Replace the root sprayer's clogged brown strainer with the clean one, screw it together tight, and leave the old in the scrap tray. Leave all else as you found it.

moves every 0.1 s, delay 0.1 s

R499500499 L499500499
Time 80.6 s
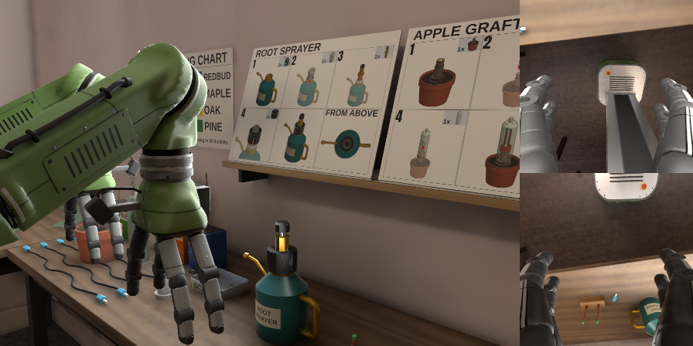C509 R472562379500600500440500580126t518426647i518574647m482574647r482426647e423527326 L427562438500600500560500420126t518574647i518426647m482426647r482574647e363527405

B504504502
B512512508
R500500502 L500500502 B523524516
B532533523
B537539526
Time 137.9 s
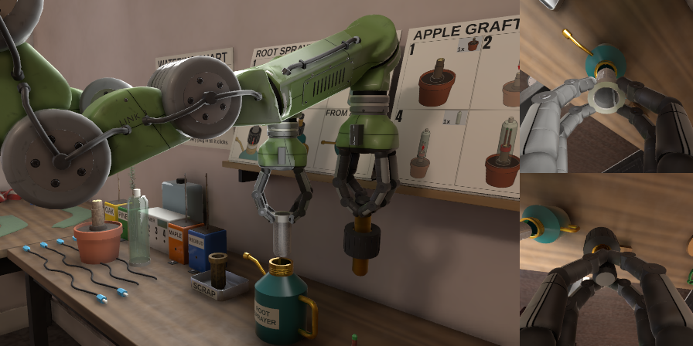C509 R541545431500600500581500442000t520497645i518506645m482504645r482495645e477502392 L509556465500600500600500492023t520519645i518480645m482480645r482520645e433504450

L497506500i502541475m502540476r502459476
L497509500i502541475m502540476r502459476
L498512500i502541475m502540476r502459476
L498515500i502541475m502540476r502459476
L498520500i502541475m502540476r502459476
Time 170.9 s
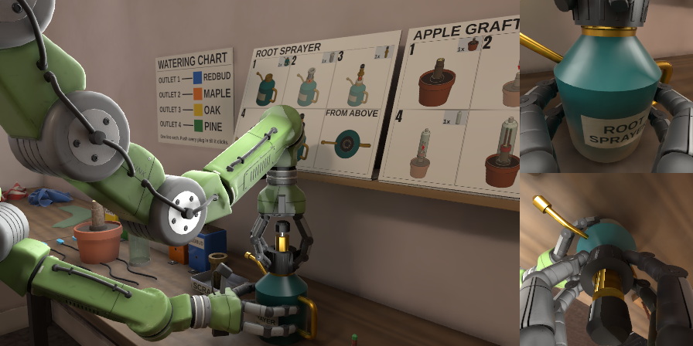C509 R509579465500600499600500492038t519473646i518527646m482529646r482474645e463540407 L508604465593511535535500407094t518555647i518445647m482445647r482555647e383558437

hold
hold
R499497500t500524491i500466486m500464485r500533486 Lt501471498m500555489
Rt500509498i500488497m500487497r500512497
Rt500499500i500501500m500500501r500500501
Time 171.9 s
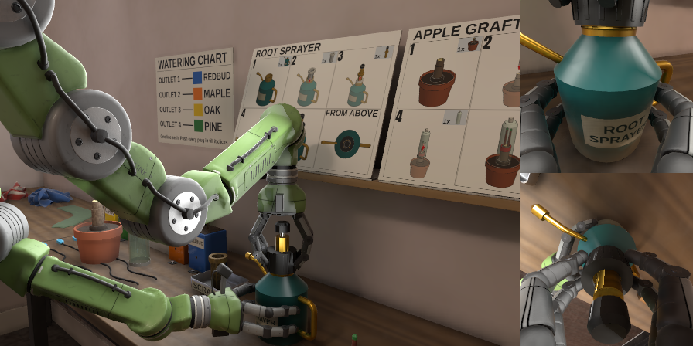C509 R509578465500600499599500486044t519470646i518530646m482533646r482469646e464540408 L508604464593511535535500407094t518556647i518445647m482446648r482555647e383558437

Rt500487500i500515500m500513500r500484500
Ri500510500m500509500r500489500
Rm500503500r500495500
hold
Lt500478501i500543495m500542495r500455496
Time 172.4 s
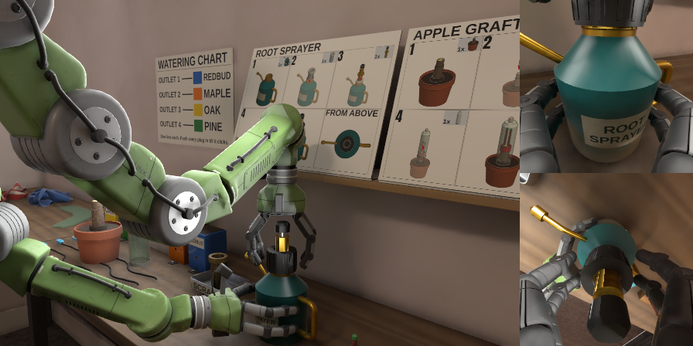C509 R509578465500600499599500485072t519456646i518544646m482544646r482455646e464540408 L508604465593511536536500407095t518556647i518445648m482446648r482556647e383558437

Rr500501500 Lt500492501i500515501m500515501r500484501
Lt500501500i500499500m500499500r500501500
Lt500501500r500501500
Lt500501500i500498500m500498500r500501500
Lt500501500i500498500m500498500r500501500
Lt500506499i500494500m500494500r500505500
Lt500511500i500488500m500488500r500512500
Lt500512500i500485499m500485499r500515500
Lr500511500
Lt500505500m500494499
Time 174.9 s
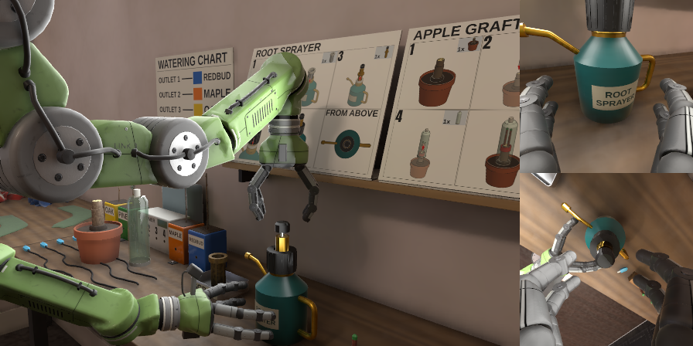C509 R510553463500600500600500491072t519456646i518544646m482544646r482456646e464520408 L492602459592511536537500407126t518574647i518426646m482426646r482574647e368560436

R525481471500499500500 L459495484
R527486470 L469496487
R524488473 L480497491
R517491482 L489498495
R508495491
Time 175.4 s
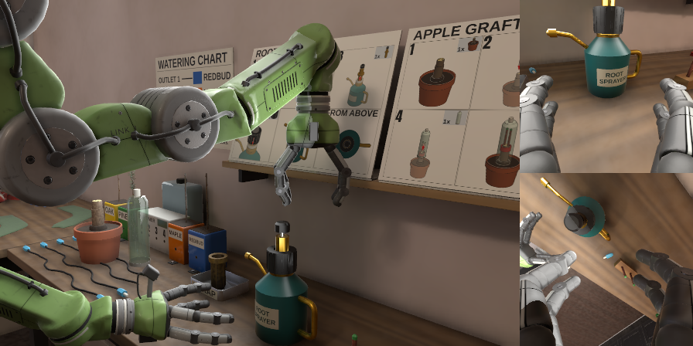C509 R523544450500600500600500493072t519456646i518544646m482544646r482456646e469510401 L476600452592511536537500407126t518574647i518426646m482426646r482574647e350558437

R502498497
R499499498
hold
hold
hold
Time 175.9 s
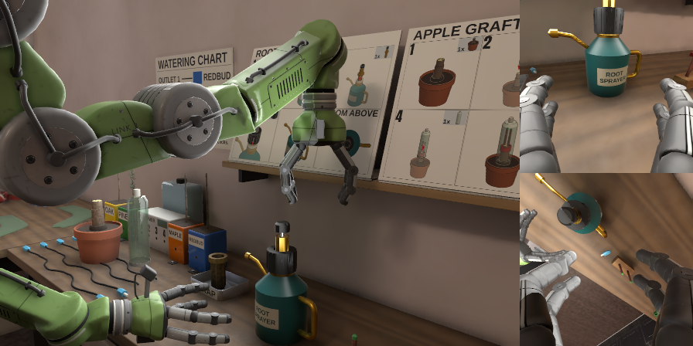C509 R524543448501600500600499493072t519456646i518544646m482544646r482456646e470509400 L475600452592510537537500407126t518574647i518426646m482426646r482574647e349558438

hold
R499500500
hold
R499500500
hold
hold
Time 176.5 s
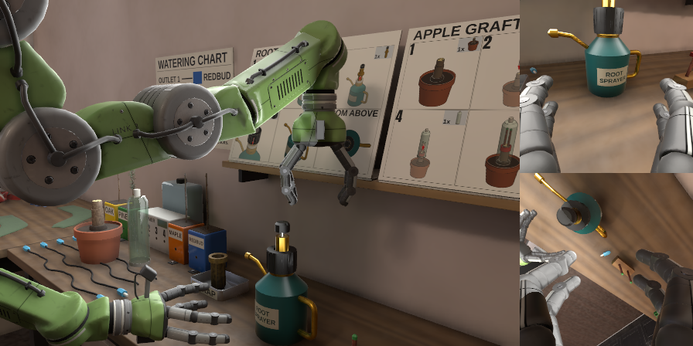C509 R524544449501600500600499493072t519456646i518544646m482544646r482456646e470509401 L476600452593510537537500407126t518574647i518426646m482426646r482574647e349558438

hold
hold
hold
hold
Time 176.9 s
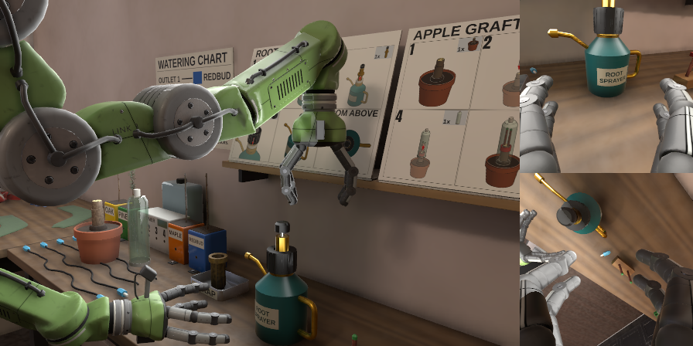C509 R524544449501600500600499493072t519456646i518544646m482544646r482456646e470509401 L476600452593510537537500407126t518574647i518426646m482426646r482574647e349558438

hold
hold
hold
hold
hold
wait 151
done
